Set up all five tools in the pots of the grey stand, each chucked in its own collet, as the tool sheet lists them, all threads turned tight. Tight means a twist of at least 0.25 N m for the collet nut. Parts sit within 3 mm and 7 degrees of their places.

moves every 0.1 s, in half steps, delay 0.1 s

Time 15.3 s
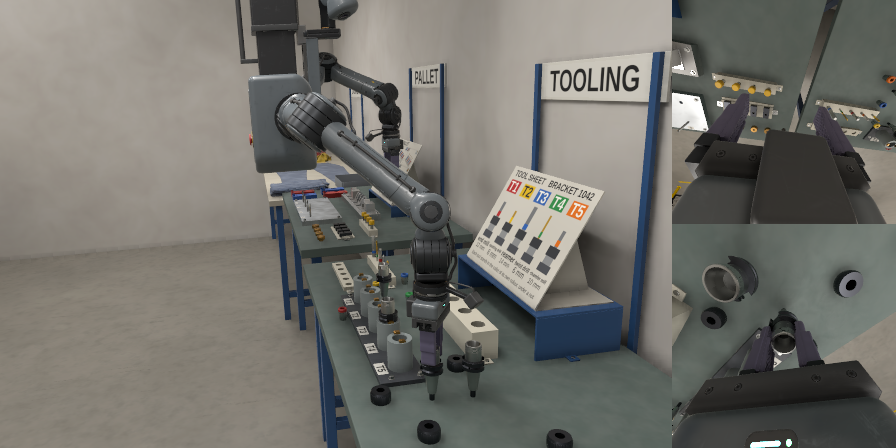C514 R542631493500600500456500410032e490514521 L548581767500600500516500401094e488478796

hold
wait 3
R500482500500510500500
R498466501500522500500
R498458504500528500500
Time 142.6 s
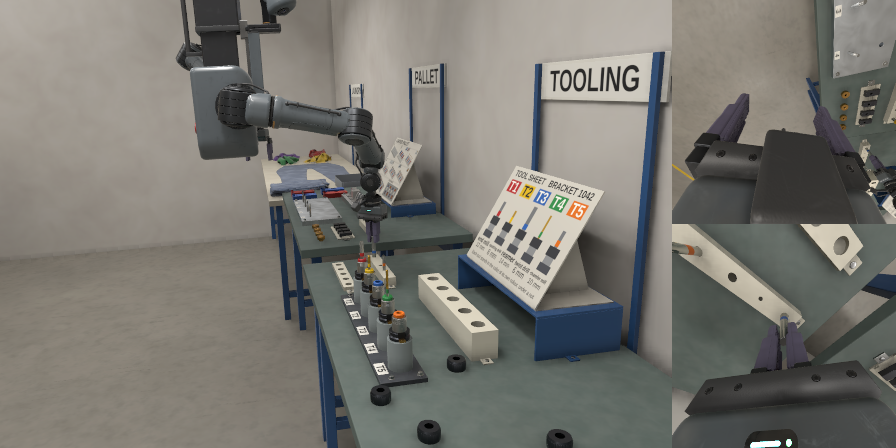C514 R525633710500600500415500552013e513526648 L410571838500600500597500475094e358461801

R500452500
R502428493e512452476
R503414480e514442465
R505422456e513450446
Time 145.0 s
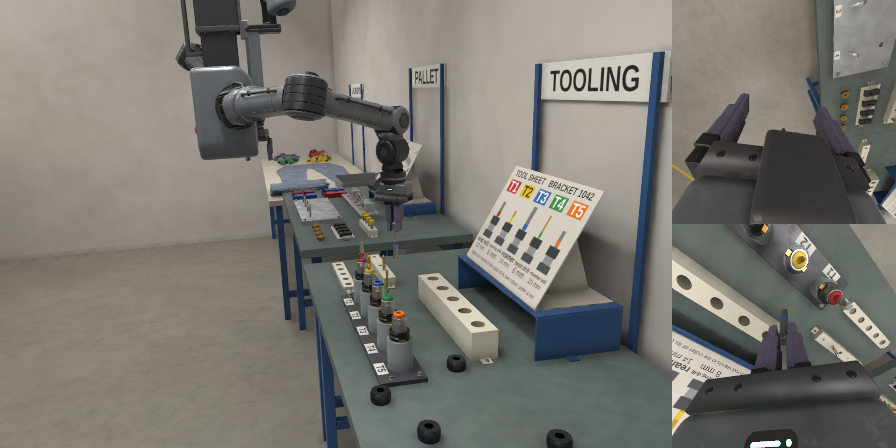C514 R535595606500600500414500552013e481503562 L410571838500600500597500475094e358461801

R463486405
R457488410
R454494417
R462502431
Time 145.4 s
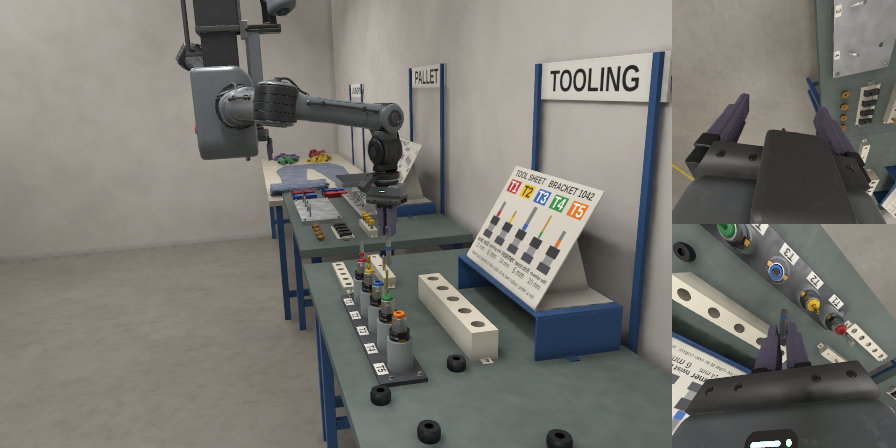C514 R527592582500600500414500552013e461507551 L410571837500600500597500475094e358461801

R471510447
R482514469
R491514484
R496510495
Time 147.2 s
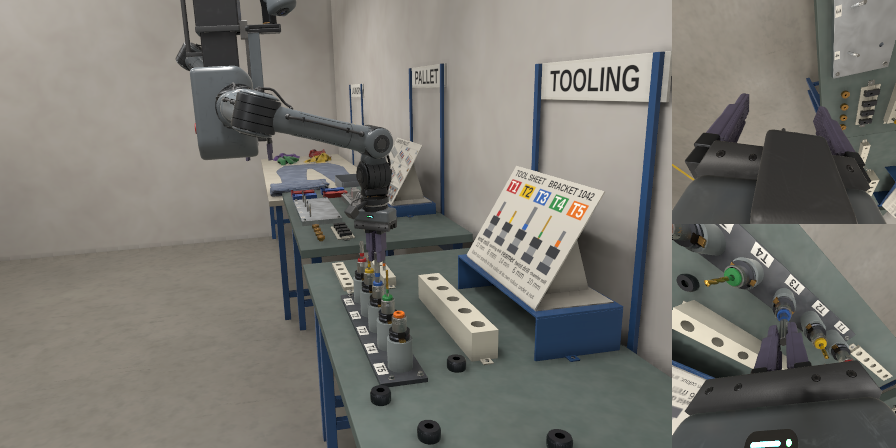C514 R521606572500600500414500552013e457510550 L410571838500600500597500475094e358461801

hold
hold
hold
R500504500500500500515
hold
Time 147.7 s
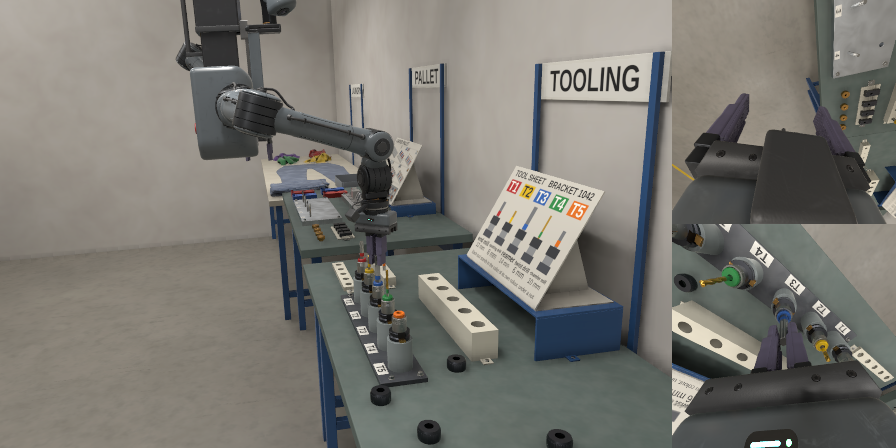C514 R521607572500600500414500552013e457510550 L410571837500600500597500475094e358461801

hold
hold
hold
hold
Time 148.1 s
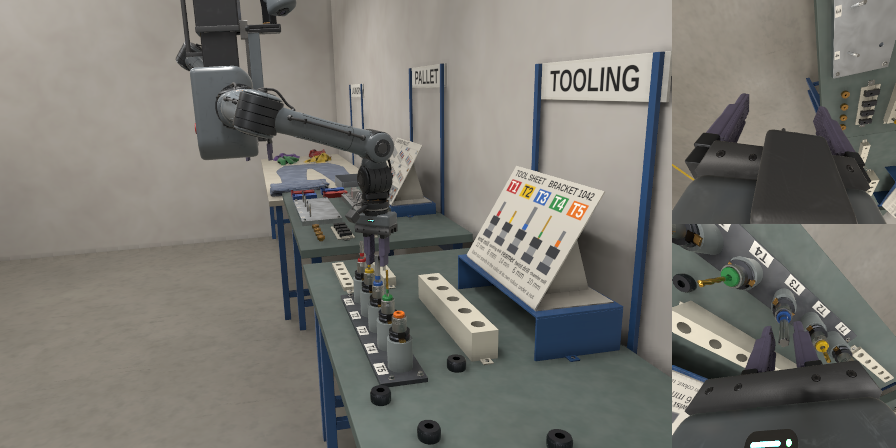C514 R521607572500600500414500552028e457510550 L410571838500600500597500475094e358462801

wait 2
R500478500
R500456500
R501452504
R502458516500500500503
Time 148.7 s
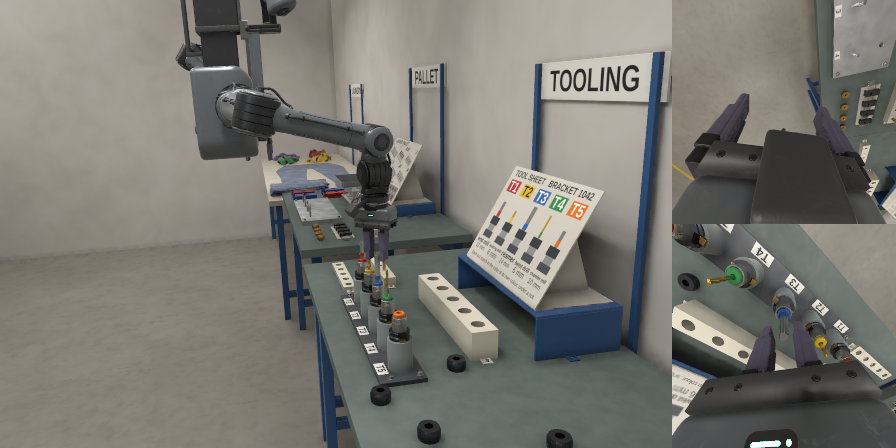C514 R521601572500600500414500552028e455509550 L410571837500600500597500475094e358461801

R505472544
R506488570
R510506589e553482518 Le500500500
R512518595
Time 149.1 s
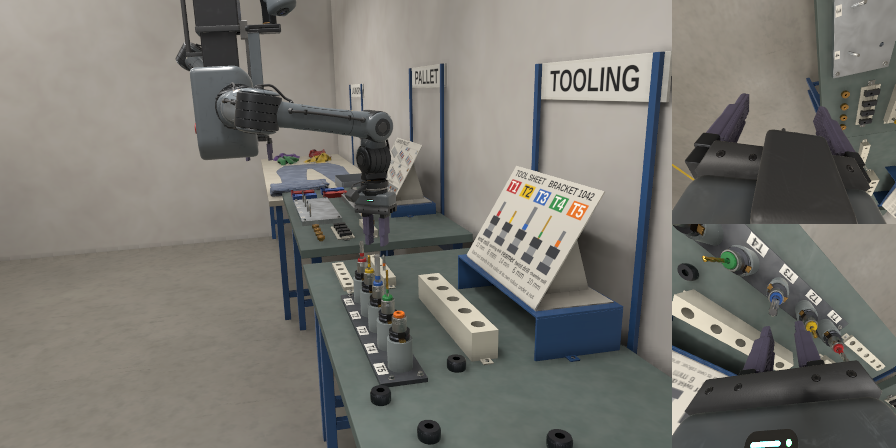C514 R522596584500600500415500552031e462507552 L410571837500600500597500475094e358461801

R512520595
R508528596
R509530597
R511530596
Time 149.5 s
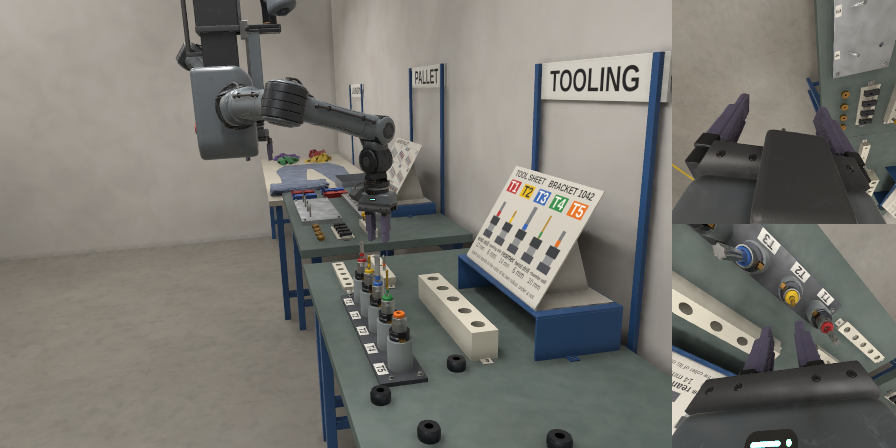C514 R524601602500600499414500552031e473505557 L410571837500600500597500475094e358461801

R511530596e574502557
R512532595e573504563
R511532593e568510567
R511530596e565512572
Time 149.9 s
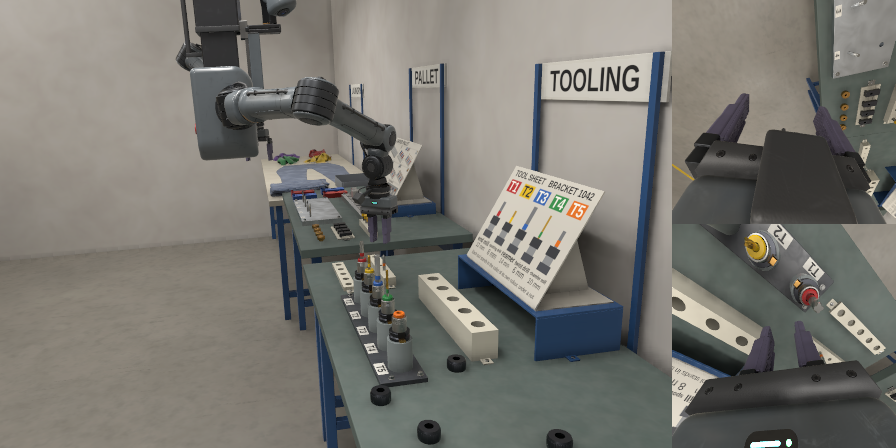C514 R527609626500600499415500552031e494506574 L410571837500600500597500475094e358461801

R511530596e560518575
R511532593e555520579
R510534595
R510534595
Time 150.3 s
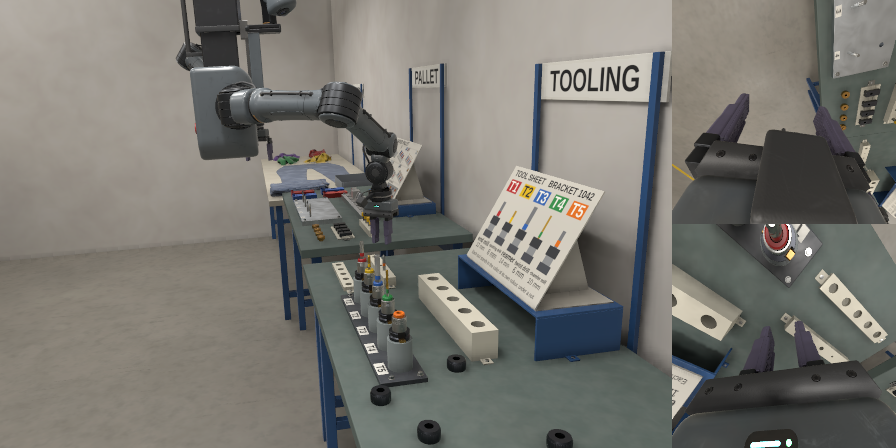C514 R529616648500600500415500552031e506510591 L410571838500600500597500475094e358461801

R510534589
R510536585
R508534569e521522569
R505532551
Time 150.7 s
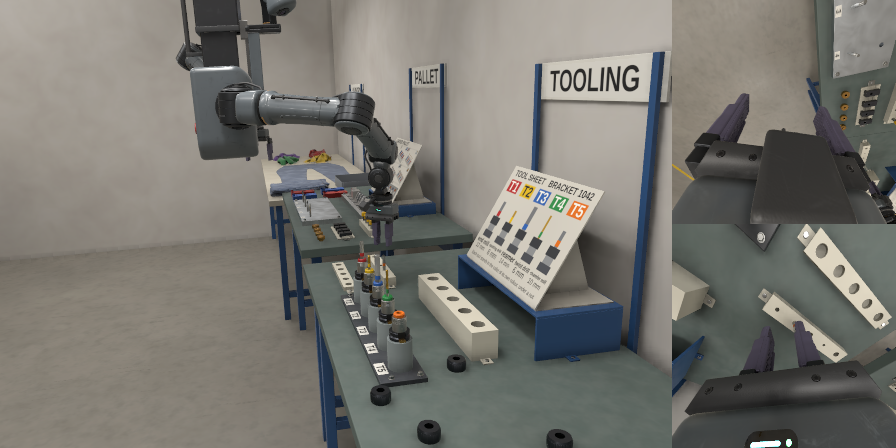C514 R531624667500600500414500552031e513517609 L410571838500600500597500475094e358462801

R504524529
R502518513
R501510504
hold
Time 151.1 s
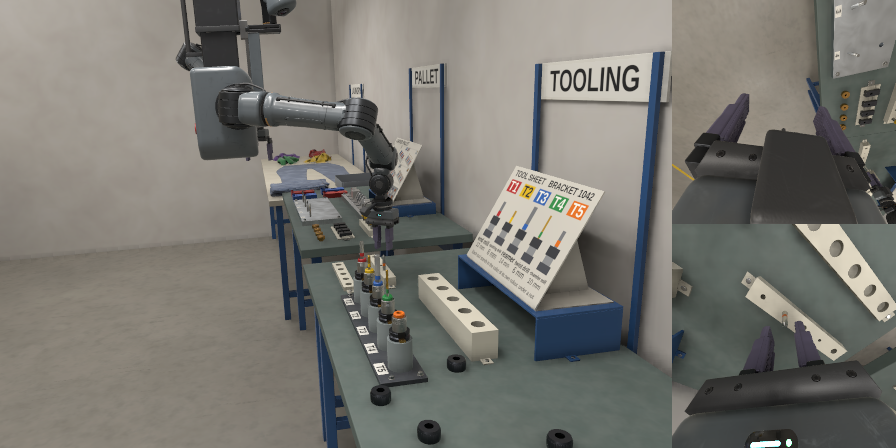C514 R532628673500600500415500552031e514519613 L410571838500600500597500475094e358462801

hold
hold
hold
R501516502
R500530503
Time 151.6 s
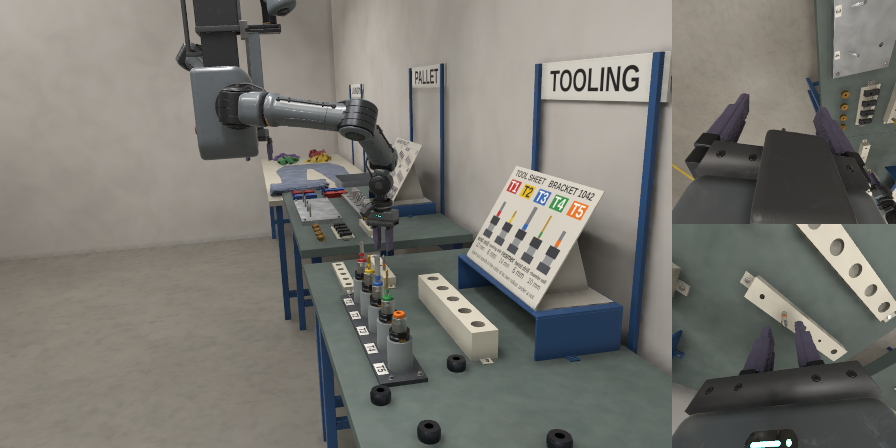C514 R532630673500600500414500552031e514521614 L410571837500600500597500475094e358462801

R498538501
R499538498
R500528500
R498516501
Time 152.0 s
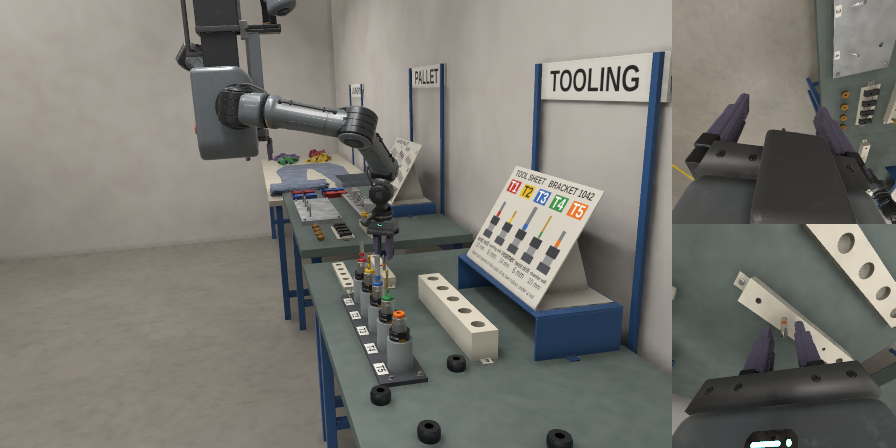C514 R532637673500600500414500552031e513525616 L410571838500600500597500475094e358462801

R500506500
hold
R500500500500500500469
R500502500
hold
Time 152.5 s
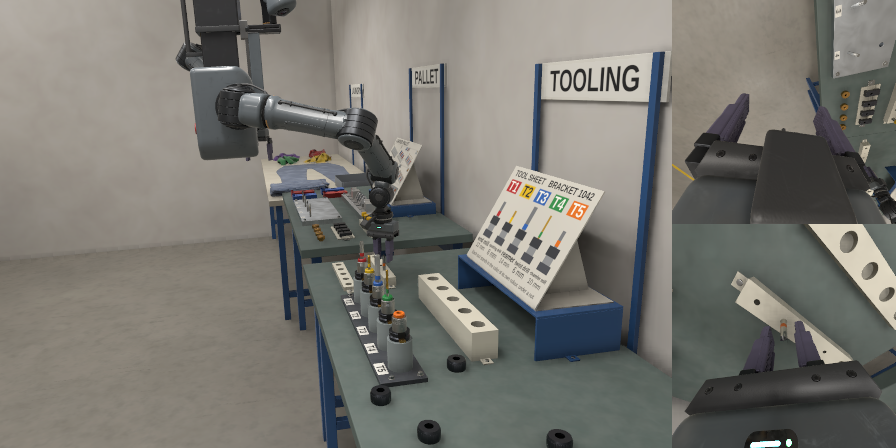C514 R532639673500600500414500552031e513526616 L410571837500600500597500475094e358462801

hold
hold
hold
hold
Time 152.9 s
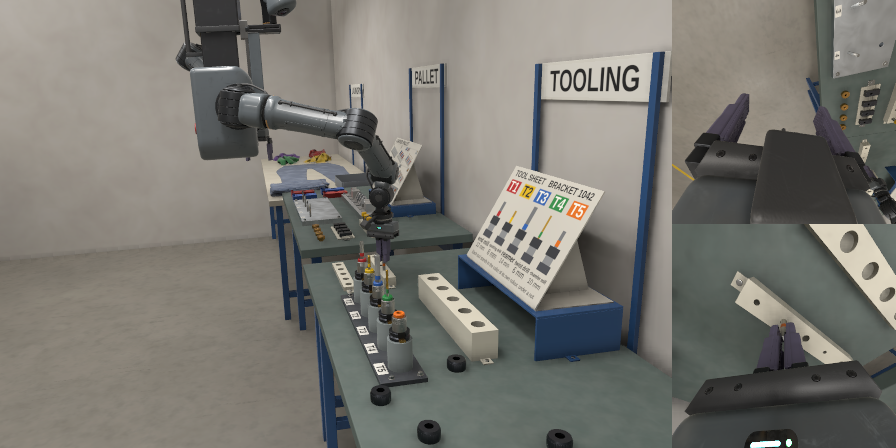C514 R532639673500600500414500552009e513526616 L410571838500600500597500475094e358462801

hold
R500478500
R500458500
R502452496e503466488
R502456489
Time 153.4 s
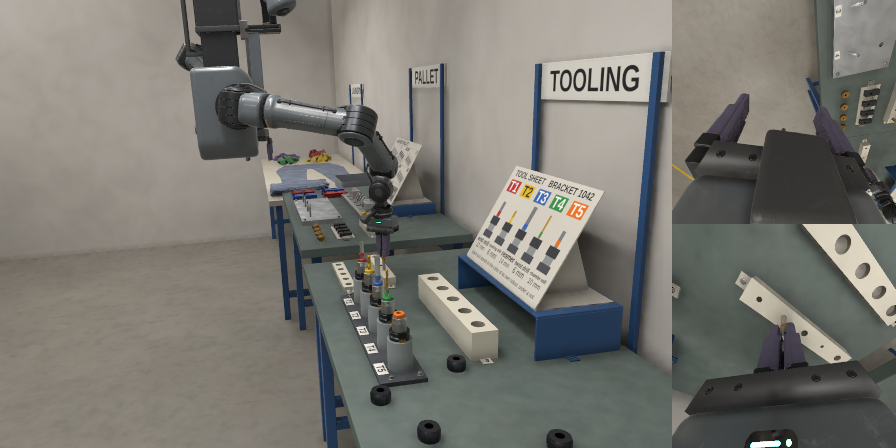C514 R532633673500600500414500552009e513524615 L410571837500600500597500475094e358462801

R505460462
R507464435
R511468413
R511472403e473472423
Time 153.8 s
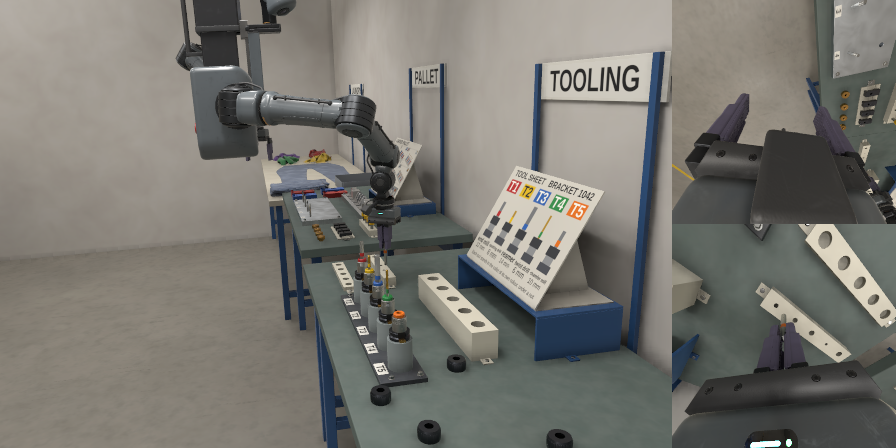C514 R533624663500600500414500552009e512517606 L410571838500600500597500475094e358461801

R510474399e467472420
R512476397e462474424
R511480396e461480429
R513480399e457480435
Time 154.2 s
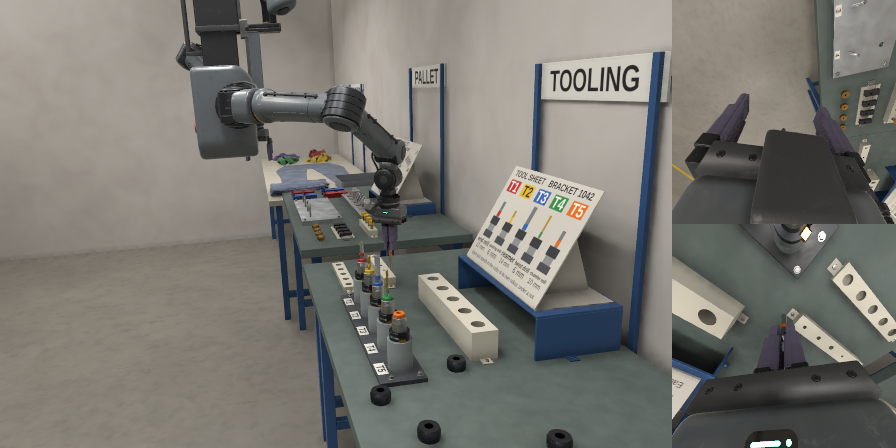C514 R535619640500600500414500552009e505511588 L410571837500600500597500475094e358461802

R510482399
R512478397
R512480397
R512480397
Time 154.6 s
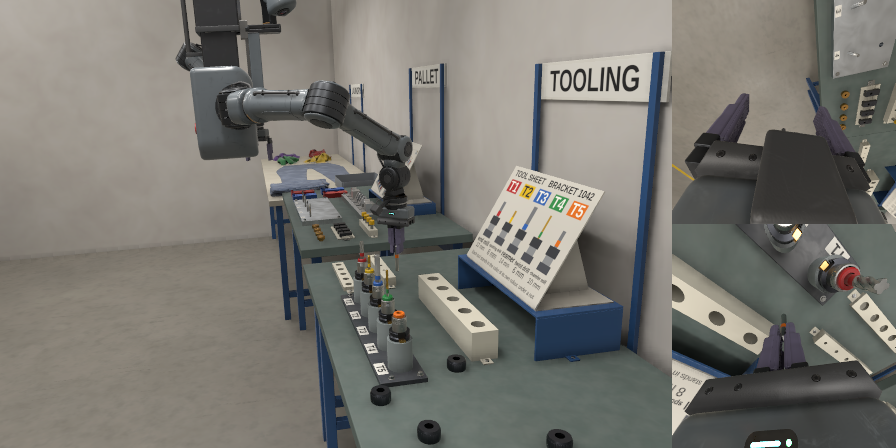C514 R538614617500600500414500552009e494508574 L410571838500600500597500475094e358462801

R512480397e457486462
R512480397
R513480399
R512480397
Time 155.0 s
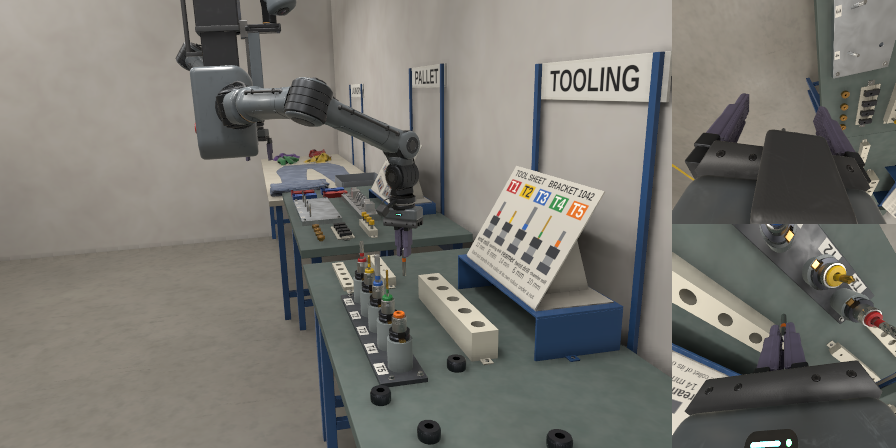C514 R541609592500600500414500552009e482505563 L410571838500600500597500475094e358461801

R513480399
R513480399
R510480399
R506480396
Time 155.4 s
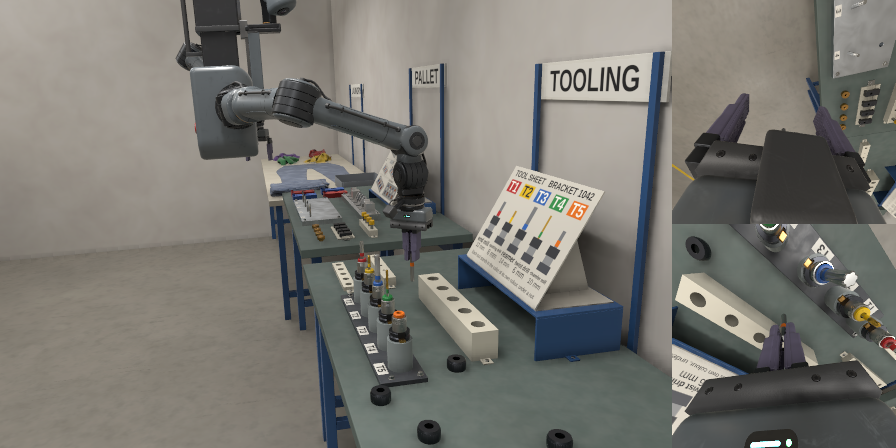C514 R543605569500600500414500552009e477505559 L410571838500600500597500475094e358461801

R500480398e488492494
R493480399
R479484399
R464488403
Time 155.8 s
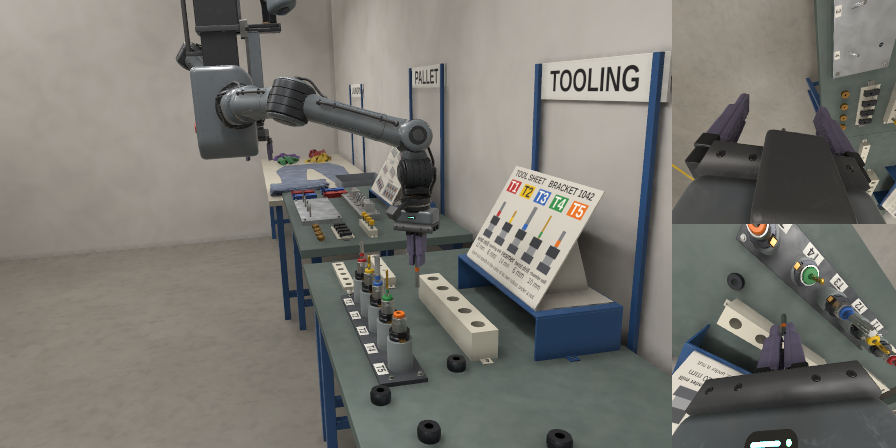C514 R541601547500600500414500552009e473505557 L410571838500600500597500475094e358461802

R454490407
R453494415
R458500429
R469504444
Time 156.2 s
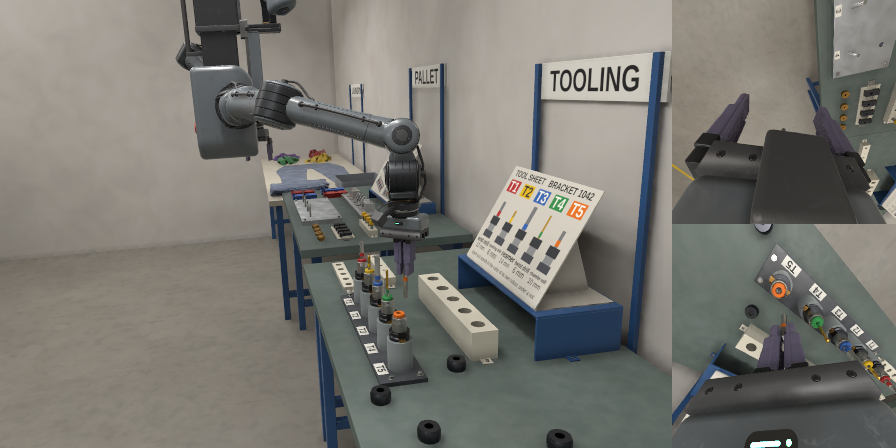C514 R532599528500600500414500552009e467506554 L410571837500600500597500475094e358461802

R481508464
R489510481
R495508494
hold
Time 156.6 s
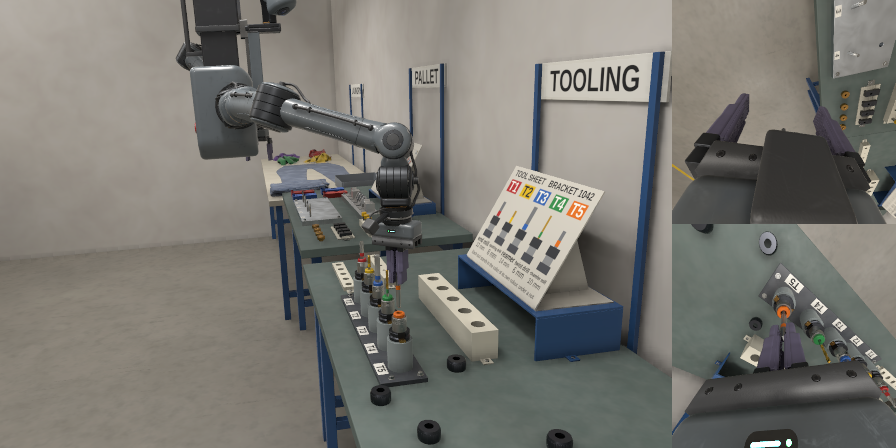C514 R529601523500600500414500552009e466507554 L410571838500600500597500475094e358461802

hold
hold
R500500500
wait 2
R500506500
R501514502
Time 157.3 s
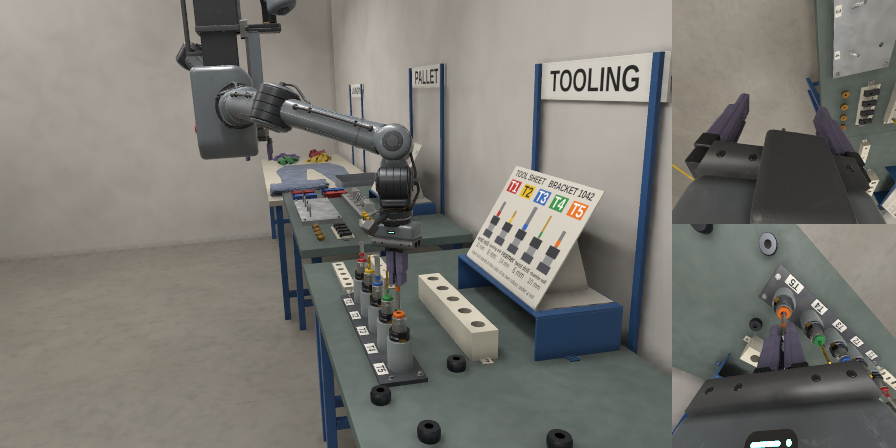C514 R529602523500600500414500552009e466507554 L410571837500600500597500475094e358461802

R503518500
R502520499e507512502
R500522500
R498528501
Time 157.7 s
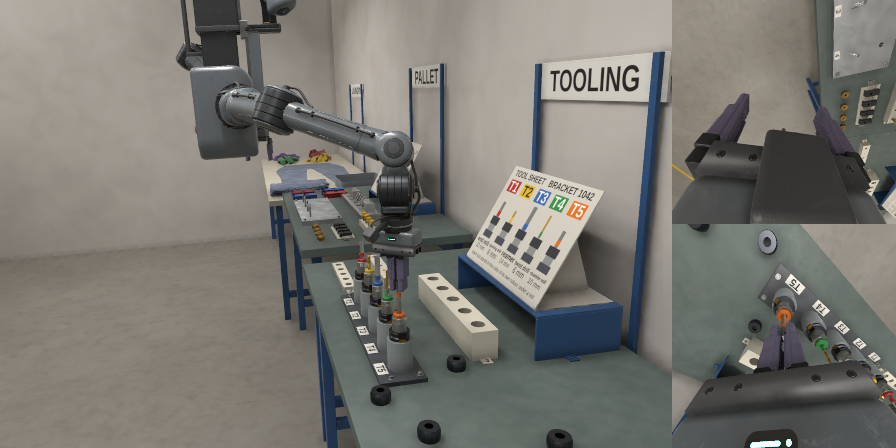C514 R529606523500600500415500552009e468509554 L410571838500600500597500475094e358461801

R501530502
R501528502
R500520500
R499512498
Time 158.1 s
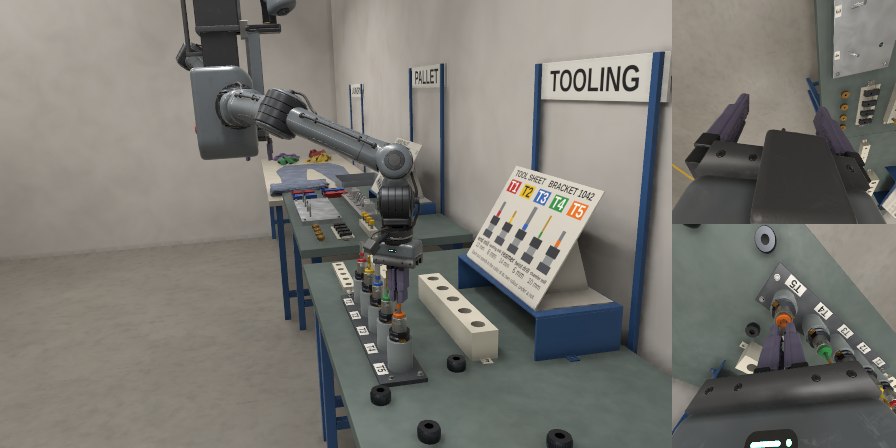C514 R529612523500600500414500552009e470511555 L410571838500600500597500475094e358461801

R502506499
hold
hold
R500504500500500500500
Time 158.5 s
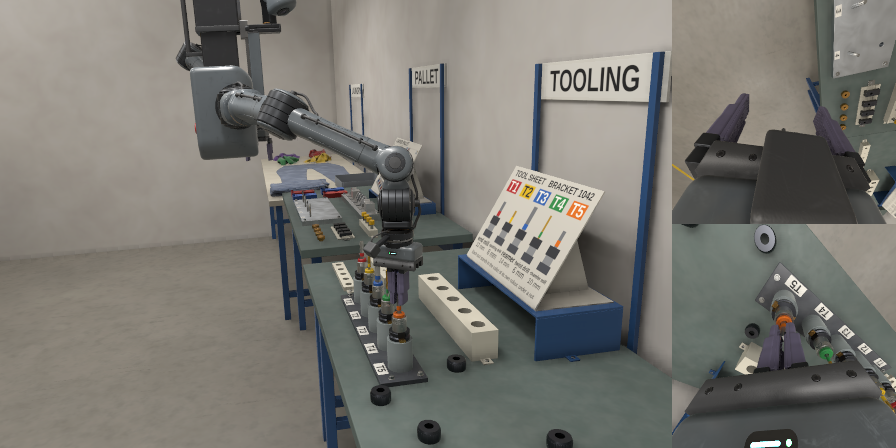C514 R529613523500600500415500552009e470511556 L410571837500600500597500475094e358461801

hold
hold
R498504501500500500515
hold
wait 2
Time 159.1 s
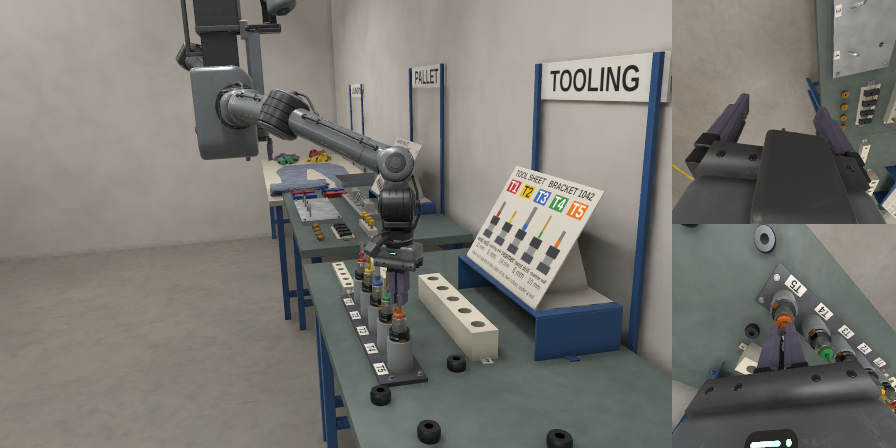C514 R529613523500600500415500552009e470511556 L410571837500600500597500475094e358461801

hold
hold
hold
hold
R500480500
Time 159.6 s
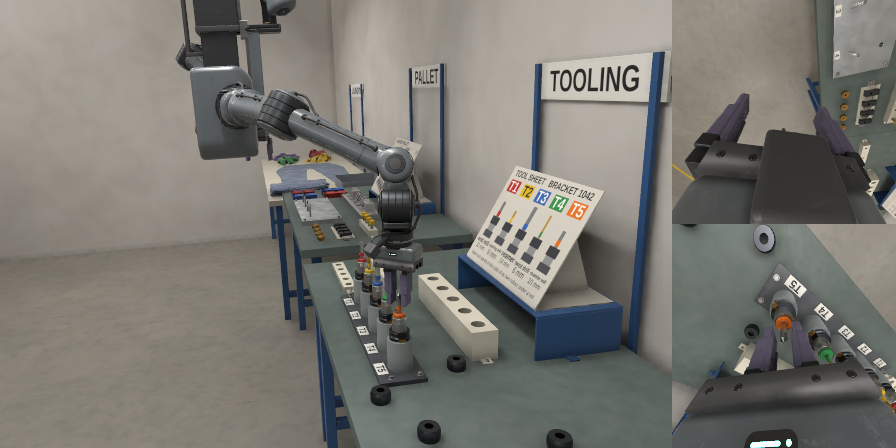C514 R529613523500600500415500552024e470511556 L410571838500600500597500475094e358461801

R500460500
R500450497
R500452500
R498464501
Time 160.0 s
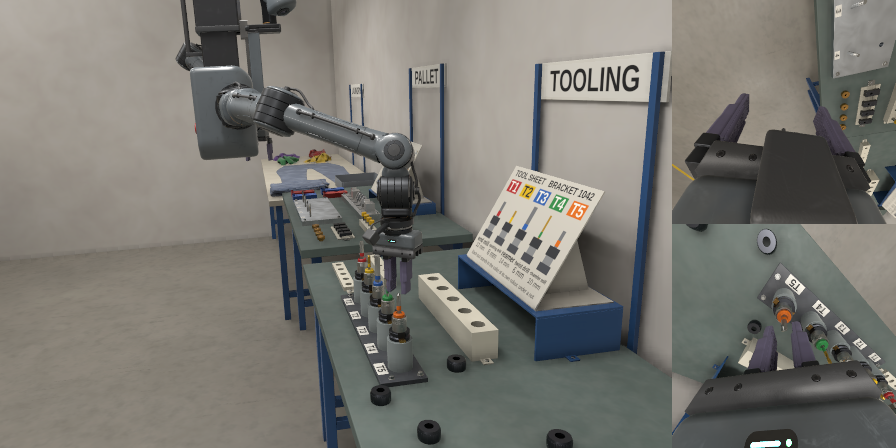C514 R529605523500600500415500552024e468509555 L410571837500600500597500475094e358461801

R500480500
R500492500
hold
hold
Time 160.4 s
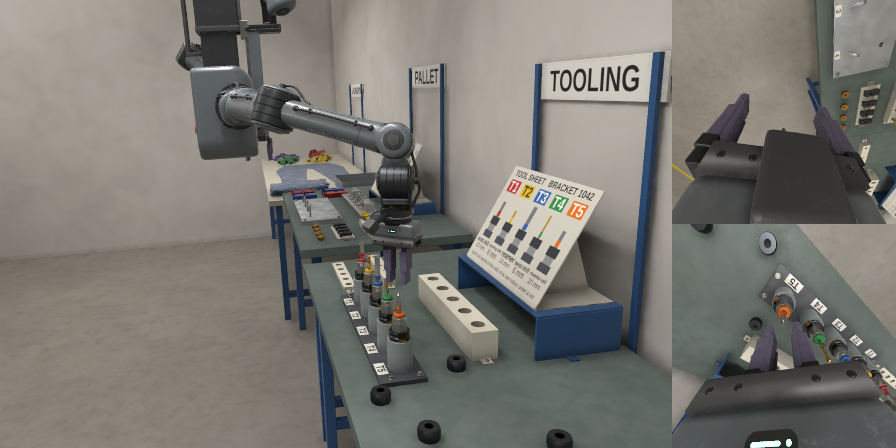C514 R529601523500600500415500552024e467508554 L410571838500600500597500475094e358461801

R500500500 B501499500
B506498500
B514494500
B524490501
B534486501
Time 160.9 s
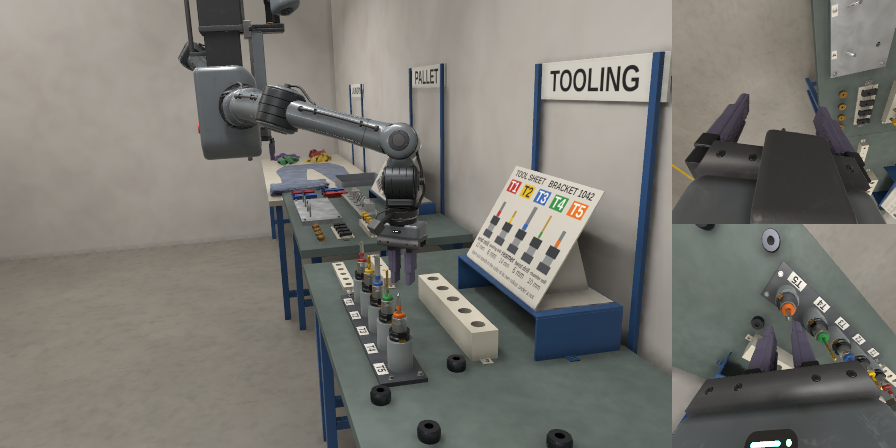C514 R533601522500600501415499552024e470508553 L414571837500600500597500475094e361461801

B542483501
B549480501
B555478501
B558477501
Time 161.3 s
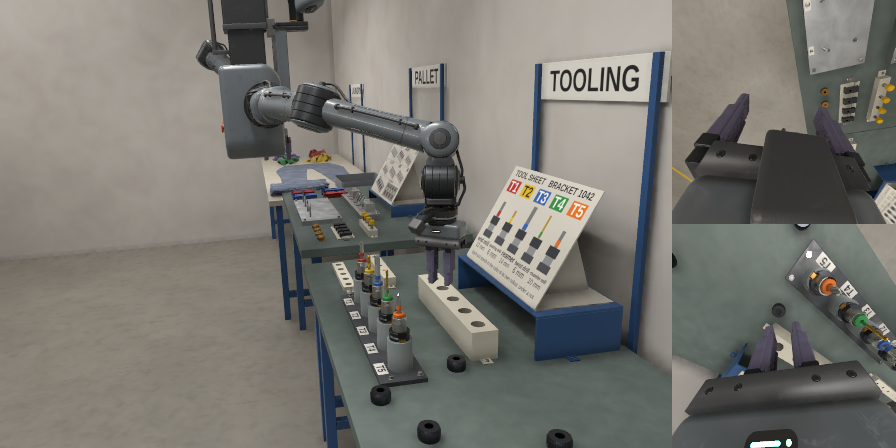C514 R558601517500600500414500552024e496508548 L438571831500600500597500475094e386461795

B560476501
B561476502
B559476502
B556477501
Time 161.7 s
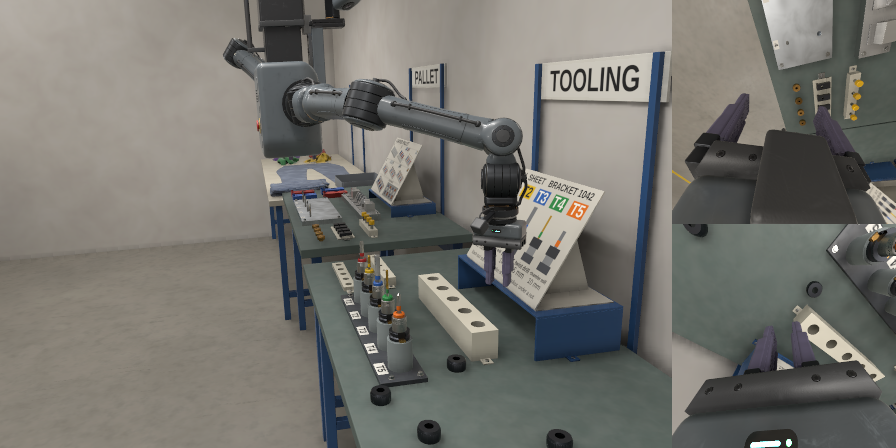C514 R587601512500600500414500551024e525508543 L466571826500600500597500476094e413461789

B551479501
B545482501
B537485501
B528489501
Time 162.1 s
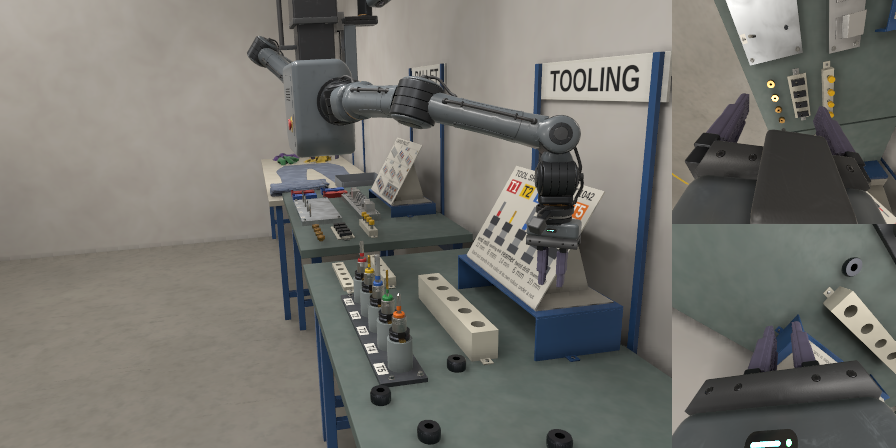C514 R609600508500600500414500551024e547508538 L487571821500600500597500476094e435461784

B519493500
B509497500
hold
hold
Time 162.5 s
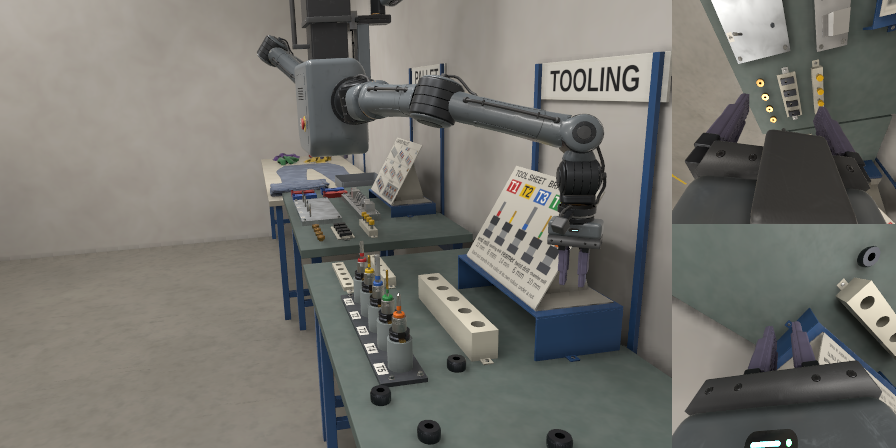C514 R615601507500600500414500551024e552508538 L492571820500600500597500476094e440461783

hold
hold
hold
hold
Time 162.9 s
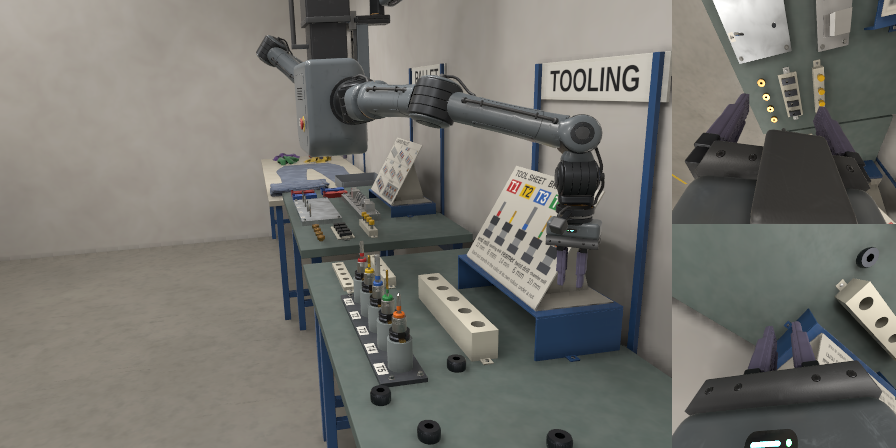C514 R614601507500600500414500551024e552508538 L492571820500600500597500476094e440461783

R491508481494490502537
R483516460488482507500
R474522444483476507500
R473526436480470507500
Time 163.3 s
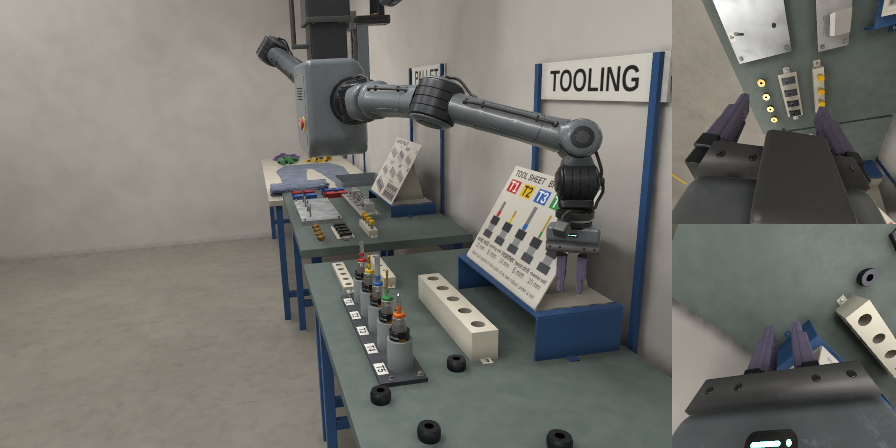C514 R611604500497600492408500540026e553509538 L492571820500600500597500476094e440461783

R469528431480470507500
R471528432480470507500
R469528431479470505500
R469528431478470504500
